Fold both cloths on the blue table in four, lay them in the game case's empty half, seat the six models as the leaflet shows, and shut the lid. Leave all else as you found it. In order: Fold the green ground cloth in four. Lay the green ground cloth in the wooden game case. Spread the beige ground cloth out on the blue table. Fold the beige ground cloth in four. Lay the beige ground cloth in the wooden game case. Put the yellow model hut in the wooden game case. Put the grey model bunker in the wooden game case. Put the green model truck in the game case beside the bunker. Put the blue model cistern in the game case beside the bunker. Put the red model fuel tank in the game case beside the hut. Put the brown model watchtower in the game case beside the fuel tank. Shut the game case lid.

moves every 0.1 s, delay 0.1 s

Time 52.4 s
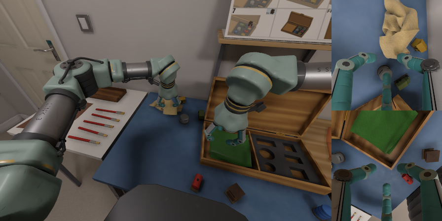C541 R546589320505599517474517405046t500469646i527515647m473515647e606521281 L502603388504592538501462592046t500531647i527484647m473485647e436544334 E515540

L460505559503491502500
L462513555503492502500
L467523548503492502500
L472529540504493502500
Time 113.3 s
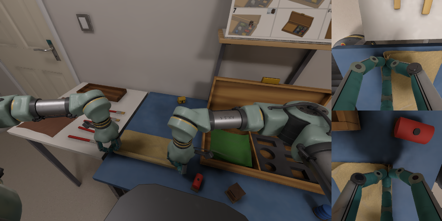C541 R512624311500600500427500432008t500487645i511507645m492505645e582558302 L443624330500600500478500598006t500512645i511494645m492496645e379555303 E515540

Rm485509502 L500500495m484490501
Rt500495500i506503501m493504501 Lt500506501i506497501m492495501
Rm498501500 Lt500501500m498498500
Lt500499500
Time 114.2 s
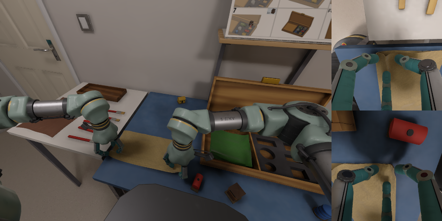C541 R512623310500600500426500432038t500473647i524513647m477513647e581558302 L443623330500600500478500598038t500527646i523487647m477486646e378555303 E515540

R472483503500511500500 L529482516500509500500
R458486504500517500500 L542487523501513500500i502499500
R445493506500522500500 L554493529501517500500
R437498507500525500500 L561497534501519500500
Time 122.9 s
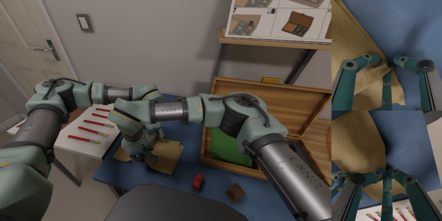C541 R475615318501599512403504475000t500490647i504502647m494505646e545554307 L486627352502600507527493596029t500523646i521488646m481489646e418557330 E515540

R501498499 L500500496t500496500i496502500m504502500
L499500496t500496500i496502500m504502500
L499500496t500496500i496502500m504502500
Lt500496500m504502500
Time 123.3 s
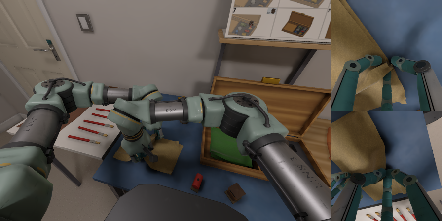C541 R475615318501599512403504475000t500490647i504502647m494505646e545554307 L486627352502600507527493596020t500518646i516491646m485492646e418557330 E515540

L500500496t500496500i497502500m504502500
L500500496t500496500i497502500m504502500
L499500496t500496500i497502500m504502500
L499500496t500495500i496501500m504501500
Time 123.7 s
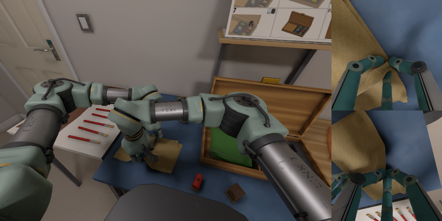C541 R476615318501599512403504475000t500490647i504502647m494505646e545554307 L486627351502600507527493596011t500513647i513493646m489495646e418557330 E515540

Lt500495500i496501500m504502500
Lt500494500i496501500m505502500
Lt500498499i495502500m501500500
Li494502500
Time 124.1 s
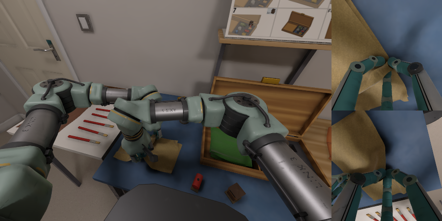C541 R476615318501599512403504475000t500490647i504502647m494505646e545554307 L486627351502600507527493596008t500511648i512494647m490495648e417557330 E515540

Li493503499
Lt500494497i494502497m506503497
L501502498t500488494i488506492m514507492
R501499499 L501502498t500482491i481510487m522511487
Lt500481490i479511485m523512485
L500496498i480510486
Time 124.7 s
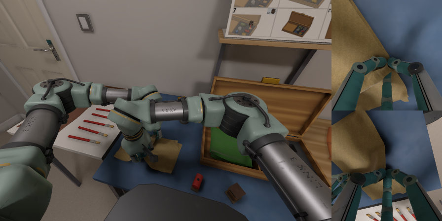C541 R476615318501599512403504475000t500490647i504502647m494505646e545554307 L485627351502600507527493596005t500510647i509496646m490495647e417557330 E515540

L499490498
L500481498
L501473499
L501469499
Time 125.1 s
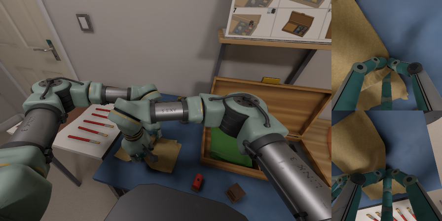C541 R476615318501599512403504475000t500490647i504502647m494505646e545554306 L485625350502600507527493596004t500509647i509496646m491494647e417555330 E515540

L501469499
L501477498
L500486498
hold
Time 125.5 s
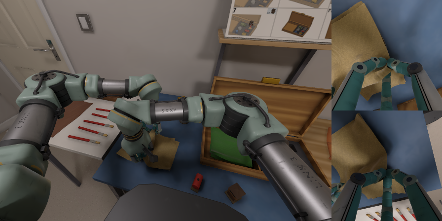C541 R476615317501599512403504475000t500490647i504502647m494505646e545554307 L485616350502600507527493596004t500509647i509496646m491494647e417550329 E515540

hold
L501498499
L501498499
hold
R501498499 L501497499
R504494499501500501500 L503493500499500500500
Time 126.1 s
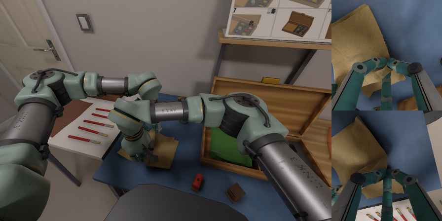C541 R476615318501599512403504475000t500490647i504502647m494505646e545554306 L485615350502600507527493596004t500509647i509496646m491494647e417549329 E515540

R507487501 L507487501
R514476503501500503500 L514476503497500501500
R521465505500500504500 L520465505495501502500
R531458506500499505500 L530457508495502502500
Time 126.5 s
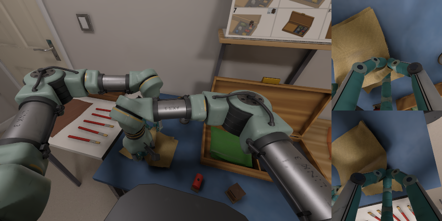C541 R477612318500599513403503475000t500490647i504502647m494505646e547552307 L487612351502600505527495596004t500509647i509496646m491494647e419547330 E515540

R539455507500499505500 L538454508495502502500
R549457507499499505500 L548455508497502501500
R556460507499500504500 L554459507498502500500
R561464507498500503500e561487488 L560463507500502500500
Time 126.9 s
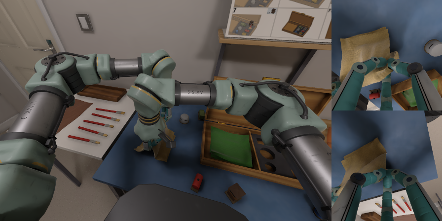C541 R490598321494599512403497474000t500490647i504502647m494505646e566543305 L500597354500600499529501596002t500508646i509498646m492493647e435537332 E515540

R564467507498499503500 L563467506501502499500
R566474506498499503500 L566473505503503498500
R569480505498499503500 L567480505504503497500
R571487504499499503500 L569487504505503496500
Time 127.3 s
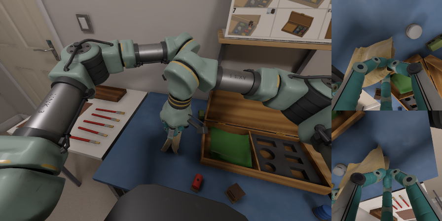C541 R507589323491599510404494474000t500490647i504502647m494505646e580541301 L516589356500600500531500595002t500508646i508498646m492493647e450532332 E515540

R572492504499500503500 L570493503505502495500
R571499503499500504500 L570499502505502494500
R569504501498500504500 L568504500506502494500
R566512497498499504500 L564511496506502494500
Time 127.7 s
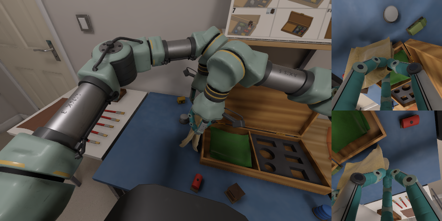C541 R530586325487599509404489474000t500490647i504502647m494505646e600541292 L539586358505600504534494594002t500508646i508498646m492493647e470532329 E515540

R562519494498499504500 L560519492506501494500
R558526490498500504500 L555526489506500493500
R554531488498500504500 L552531486506500493500
R550535486499500504500 L548534485506500493500
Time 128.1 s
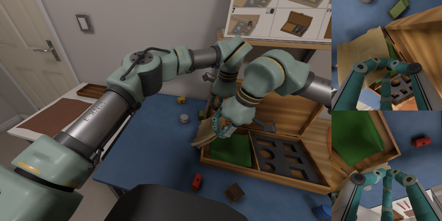C541 R552593323481598506405483473000t500490647i504502647m494505646e620549277 L561593356512599511534486593002t500508646i508498646m492493647e489539324 E515540

R547536486499500503500 L545536485506500494500
R543536487499500503500 L541536486506500494500
R539535488499500503500 L538535487505500494500
R535533489 L533532488505500494500
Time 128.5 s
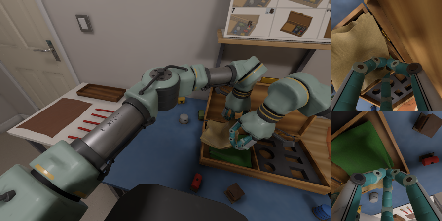C541 R565603320477597505406479473000t500490647i504503647m494505646e627555267 L574603353517597516533479592002t500508646i508498646m492493647e496546320 E515540

R530530490 L529530489504500495500
R524526492500500501500 L523526491504500495500
R519521493 L518521492503500495500
R513515495 L512516495503500496500
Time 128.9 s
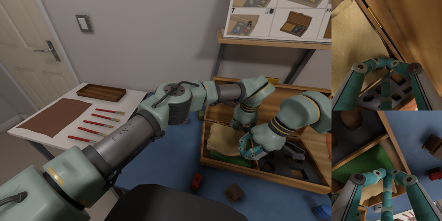C541 R576614317475597505406477473000t500490647i504503647m494505646e632561258 L584613350523595521532473591002t500508646i508498646m492493647e503553316 E515540

R508510497 L507510496
R504505498 L503505497
hold
R500500499
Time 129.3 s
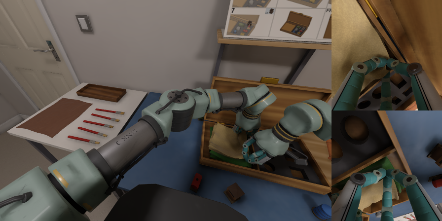C541 R579618316474597505407476473000t500490647i504503647m494505646e634563255 L588618349526594523531469590002t500508646i508498646m492493647e505557315 E515540

hold
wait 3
R497498500 L497498499
L496498499
L496498499
